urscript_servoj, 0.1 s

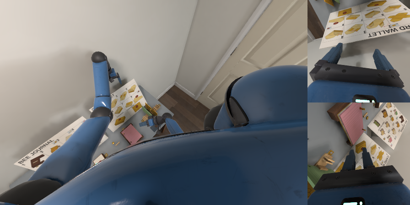R joints -5 -22 100 60 -64 -24, 336 -20 137, 26 80 -53, -26 59 76, 24. L joints -14 43 71 0 -114 14, 642 81 337, 0 0 -100, 0 100 0, 94. Torso joints 845. Base. Camera 89 -23 951, 43 -17 -89, -37 -93 0
servoj([-0.0837, -0.3912, 1.7496, 1.0432, -1.1245, -0.4174]) # right
rq_move(189) # right
servoj([-0.2357, 0.7436, 1.2396, 0.0002, -1.9841, 0.2358]) # left
rq_move(0) # left
set_torso([0.845])
set_base([0.000, 0.000, 0.0000])

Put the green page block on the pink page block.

servoj([-0.1354, -0.4045, 1.8996, 0.7526, -1.0833, -0.3184]) # right
set_base([0.000, 0.000, -0.0004])
